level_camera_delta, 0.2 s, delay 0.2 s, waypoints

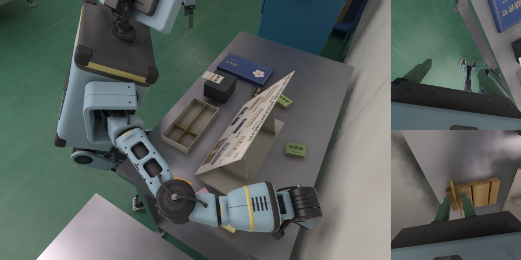R 286 790 253, 12 98 17, -86 1 52, 28. L -36 629 1149, 0 100 1, 19 1 -98, 110. Base. Camera 1677, 0 80 60, 100 0 0

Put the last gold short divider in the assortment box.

R500500501500500500472 L499500500 B500500500
